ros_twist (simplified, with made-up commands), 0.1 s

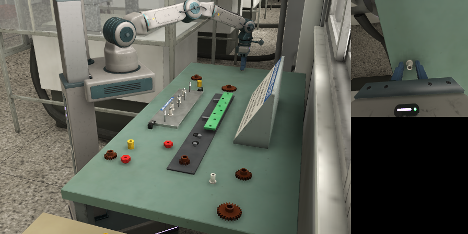R 767 77 21, -1 0 -100, -69 -72 0, 32. Base. Camera -360 -1514 632, 37 82 -43, 91 -41 0

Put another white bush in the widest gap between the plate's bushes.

twist: {linear: {x: 0.000, y: 0.000, z: 0.000}, angular: {x: 0.00, y: 0.00, z: 0.00}}
gripper: {position: 0.000}
cmd_vel: {linear: {x: 0.000, y: 0.000}, angular: {z: 0.00}}
